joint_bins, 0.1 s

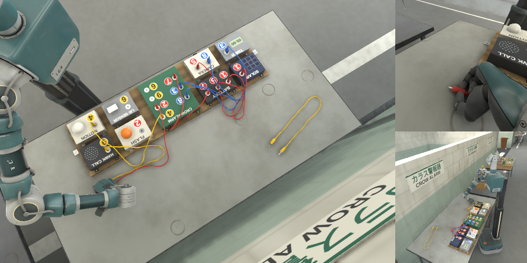R joints 28 51 -70 80 -109 99 62, 259 -357 -16, -18 -47 -86, -93 38 -1, 1, tips 18 34 106, 19 55 107, 6 44 65, -10 42 58, -21 41 53. Torso joints 870. Base. Camera 639 -186 1187, -10 22 -97, 91 42 0

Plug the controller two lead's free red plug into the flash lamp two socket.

128 128 128 128 128 128 128 0 128 128 128 128 128 128 128 128 127 128 128 127 128 128 128 128 128 128 128
